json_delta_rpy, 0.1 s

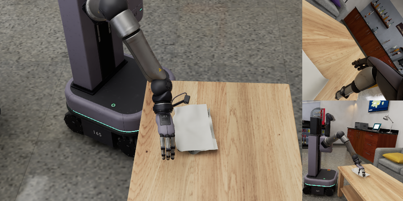R 525 -441 499, 9 -19 -98, 60 -78 21, 80, tips 13 -7 104, 18 85 105, 3 85 105, -10 86 102. Camera 1108 -1379 1699, -42 61 -67, 85 53 -5

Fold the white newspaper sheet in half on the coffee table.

{"arm": {"position": {"x": 5.0, "y": 1.5, "z": -0.1}}}
